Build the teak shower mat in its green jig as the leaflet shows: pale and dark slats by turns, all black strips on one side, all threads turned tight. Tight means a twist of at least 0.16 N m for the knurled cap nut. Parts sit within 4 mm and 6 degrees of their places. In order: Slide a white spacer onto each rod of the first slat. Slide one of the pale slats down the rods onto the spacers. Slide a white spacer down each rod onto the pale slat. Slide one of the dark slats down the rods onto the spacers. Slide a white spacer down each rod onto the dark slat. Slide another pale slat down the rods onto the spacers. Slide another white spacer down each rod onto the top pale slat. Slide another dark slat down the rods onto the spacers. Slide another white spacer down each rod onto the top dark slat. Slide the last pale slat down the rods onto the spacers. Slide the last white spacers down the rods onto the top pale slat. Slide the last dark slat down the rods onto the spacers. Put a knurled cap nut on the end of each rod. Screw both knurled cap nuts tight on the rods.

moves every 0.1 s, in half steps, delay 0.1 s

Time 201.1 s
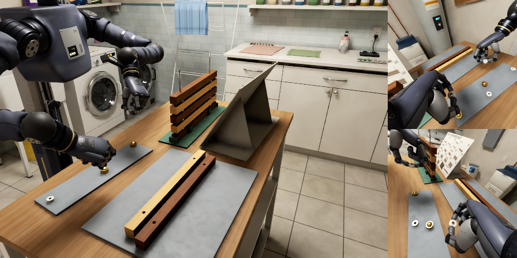C527 R434611424490592538597501523006t518532606i519561608m506544563r490542557l478542551e338564406 L445595479473592472428500569006t518469607i518440608m507456563r490458556l478458551e457564591

R553462565500510500500r499501499e537468479 L540440581
R547458567502510499500e541464479 L548444580
R543456567501508497500e541470483 L556448579501502502500
R539454568499508498500e544492491 L563452576501504502500
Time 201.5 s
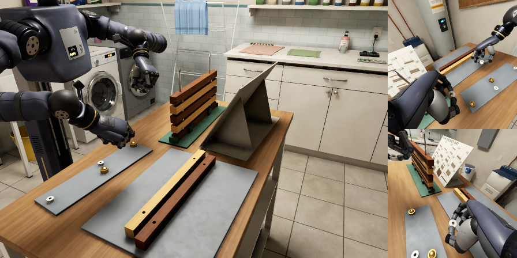C527 R445602439493592539599501517006t518532606i519561608m506545562r489543556l478542551e348556402 L454582497473592471428500569006t518469607i518440608m507455562r490458555l478458551e457556609

R535452570500506500500 L570458571501506502500
R530450572500504500500 L577464566500506500500
R527448571 L583468561500506500500
R523448571502502499500 L585470560500506500500
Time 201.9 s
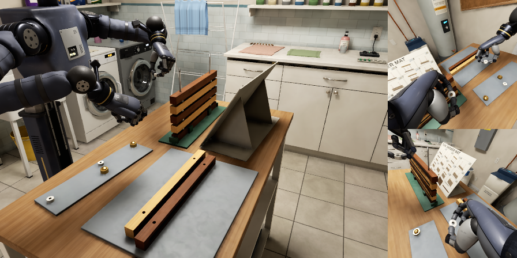C527 R453592454495592538599500513006t518532606i519561608m506545562r489543556l478542551e360563403 L470573512472592473431500572006t518469607i518440608m507455562r490458555l478458551e455551621

R523448571502502499500 L588472561500506500500
R524448570500502500500 L584476563
R531448570500502500500 L581476566502504499500
R536448567500502500500 L575476573
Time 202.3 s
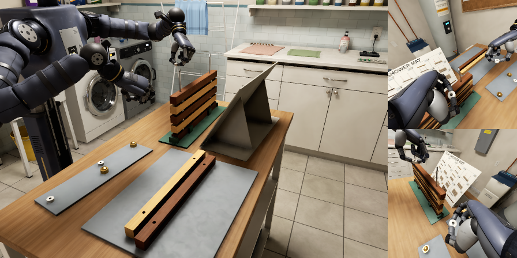C527 R458580470495592539599500511006t518532606i519561608m506545562r489543556l478542551e378570408 L489567526470592474434500575006t518469607i518440608m507455562r490457555l478458551e454548625

R541448563500502500500 L571478579
R546448559500502500500 L565478584e493480520
R551450557500504500500 L558480589500498500500
R555452555501504497500 L553480593500496500500
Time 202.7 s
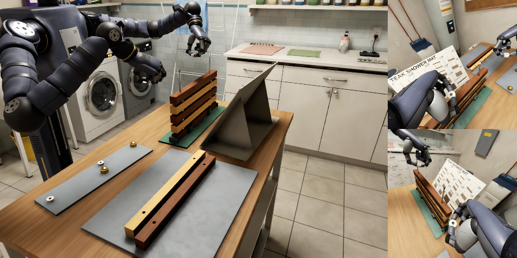C527 R468568484496592539600500509006t518532606i519561608m506545562r489543556l478542551e401569417 L505562544470592474434500575006t518469607i518440608m507455562r490457555l478458551e452545630

R558454552 L551482592500496500500
R563462543500502500500 L548484586502496499500
R563474532500504500500 L548490575502496499500
R560492514 L551502540
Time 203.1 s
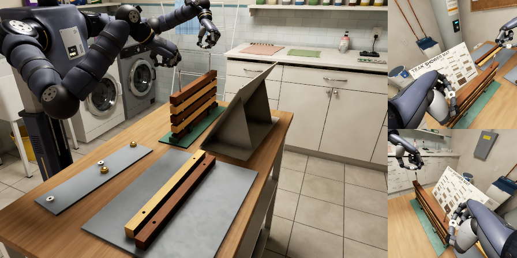C527 R482559494497592539600501507006t518532606i519561608m506545562r489543556l478542551e417564428 L516558564471592473432500573006t518469607i518440608m507455562r490458555l478458551e451542632

R551508498 L551514503
R537512491 L539516484
R522510491 L525512481
R507504497 L511506491
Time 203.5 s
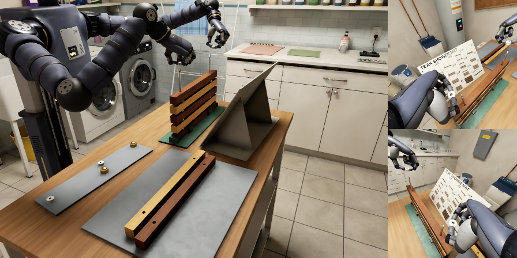C527 R492561494497592539600500506006t518532606i519561608m506545562r489543556l478542551e420564431 L526561565471592473432500573006t518469607i518440608m507455562r490458555l478458551e455541624

L502500499
hold
R500500500 L500500500500498500500
hold
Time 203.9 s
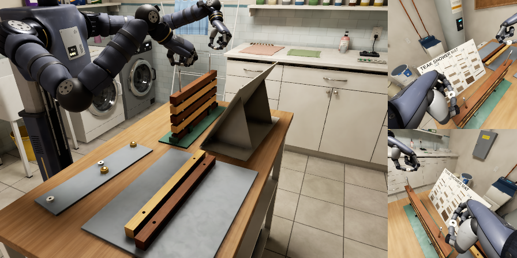C527 R493561495498592539600500506006t518532606i519561608m506545562r489543556l478542551e419564431 L527561565472592473431500573006t518469607i518440608m507455562r490458555l478458551e455541623

hold
hold
hold
hold
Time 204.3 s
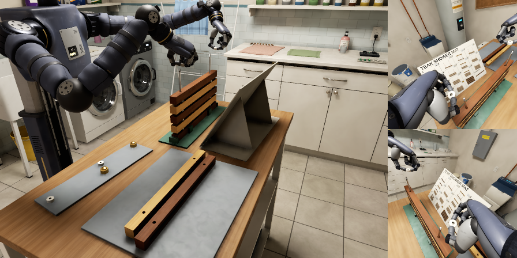C527 R493561494498592539600500506006t518532606i519561608m506545562r489543556l478542551e419564431 L527561564472592473431500572006t518469607i518440608m507455562r490458555l478458551e455541623

R493502509 L487502495
R487506521 L477506490e486506525
R484510528 L469510489
R484512528 L468512491t499493497i502510495r500499500
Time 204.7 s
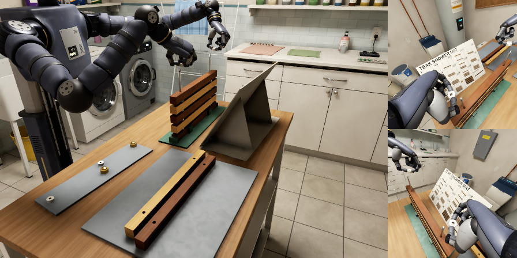C527 R491562497498592539600500506006t518532606i519561608m506545562r489543556l478542551e420565432 L524562563472592473431500572006t518469607i518440608m507455562r490458555l478458551e453542627

R488514518 L478514494
R496514506 L494512496
R502512499t501506497 L499512498
R502508499 L500508500
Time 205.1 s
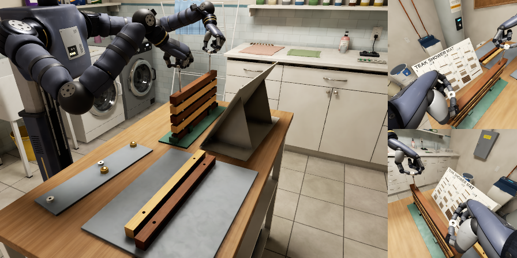C527 R489565501498592539600500506006t518532606i519561608m506545562r489543556l478542551e419567432 L520565562472592473431500572006t517469607i518440609m507455562r490457556l478458551e452545630

R500504500 L500504500
hold
hold
hold
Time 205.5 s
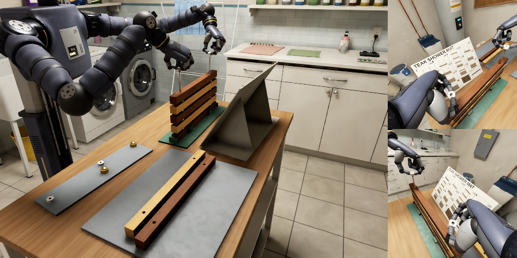C527 R489566501498592539600500506006t518532606i519561608m506545562r489543556l478542551e419567432 L520566562472592473431500572006t517469607i518440609m507455562r490457556l478458551e452545630

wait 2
R498508501 L500508500
R498522501 L500522500
R500544500 L500544500
R500564500 L500564500
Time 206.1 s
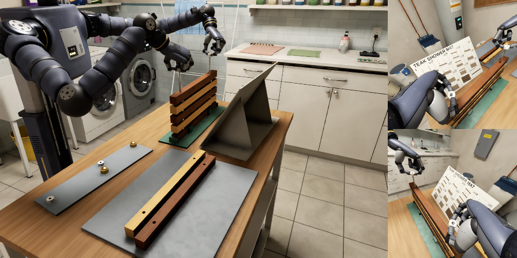C527 R489569501498592539600499506006t518532606i519561608m506545562r489543556l478542551e417570432 L520569562472592473431500572006t517469607i518440609m507455562r490457556l478458551e451547630

R500574500 L500574500
R500570500 L498570501
R500552500 L498550501
R499530498 L498530501
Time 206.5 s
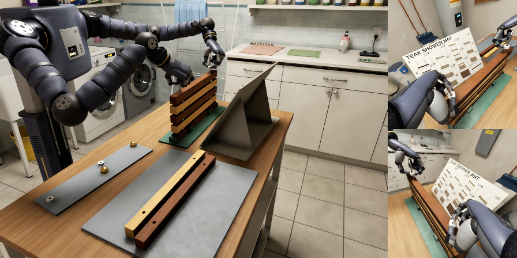C527 R489584501497592539600500506006t518532606i519561608m506545562r489543556l478542551e411577432 L520585562471592473431500572006t517469607i518440609m507455562r490457556l478458551e450554630

R497512499 L500514500
R498504501
hold
hold
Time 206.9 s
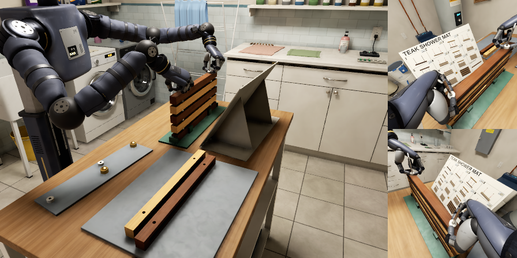C527 R489587501498592539600500506006t518532606i519561608m506545562r489543556l478542551e411578432 L520587562472592473431500572006t517469607i518440609m507455562r490457556l478458551e449555630

Rt500503499i500495498 Lt500497498i501505497
Rt500501500i500499500 Lt499500500i500501500
Rt500498500i500501500 Lt500502500i500499500
Rt500497500i500503500 Lt500503500i500497500
Rt500495501i500504499 Lt500505501i500496499
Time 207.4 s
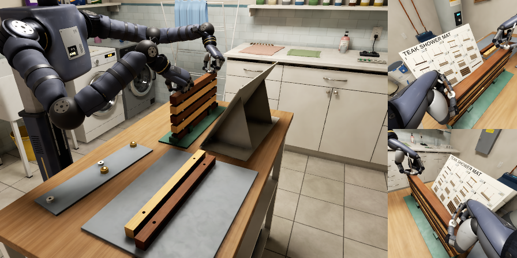C527 R489587501498592539600500506008t518530607i518562609m506545562r489543556l478542551e411578432 L520587562472592473431500572008t516470607i518438609m507455562r490457556l478458551e449555630

Rt499493500i499509499m500499503r500499502l500499501 Lt500508500i499491499m500501503r500501502l500501501
Rm500499507r501497503l501497503 Lt500509501m500501506r500504503l501503503
Rt499497499i499504500m500499509r500498506l501498506 Lt500508501m500500507r500501505l501502505
Rr500499504l501499504 Lt500503499m500500506r500501504
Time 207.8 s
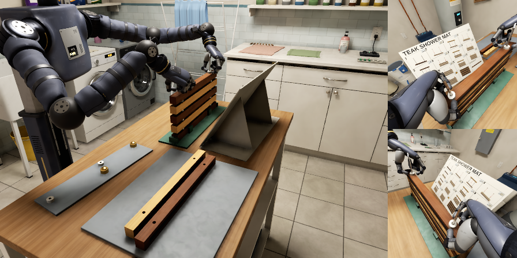C527 R489587501498592539600500506019t518523607i517571608m506543567r490540558l478540553e411578432 L520587562472592473431500572021t517479607i517430608m507456567r490460558l478460553e449555630

Rm500500505r500500503l500500502 Lt500498499m499500505r500499505l500500502
R500496496r500500502l500500502 L501494502t500496499m499501504l500500503
R501488491r500500502 L507488506r500500503
R501478480r500500502 L514478514i500501500m500500502r500500502l500500503
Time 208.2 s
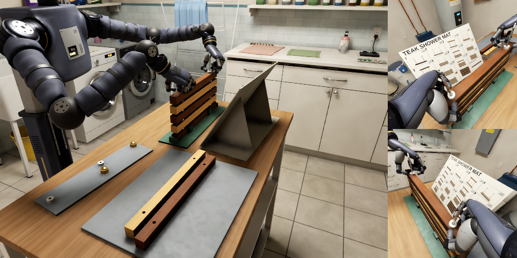C527 R489586500498592539600500506019t517523606i517570608m506543574r490540563l478540557e411577431 L520587562472592473431500572020t517478607i517429608m506456573r490459564l478461557e450555630

R502466469r500500502l500500502 L521466519
R503460464r500500502 L524460522r500501501
R502462467l501500501 L524460522r500501501l501500501
R502470473 L518468518e511472491
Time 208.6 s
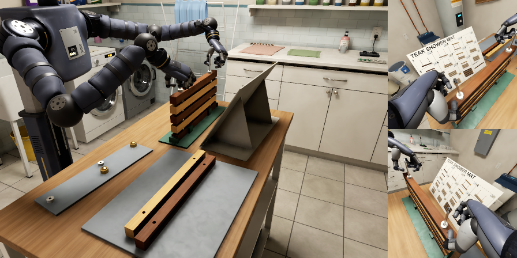C527 R490579494498592539600500506019t517523606i517570608m506543574r490540565l478540559e411573428 L525579567471592473431500572019t517477606i517430608m506456574r490460565l478461559e452550627

R501478482l501499501 L512478513
R499488492 L507488508
R498496496
hold
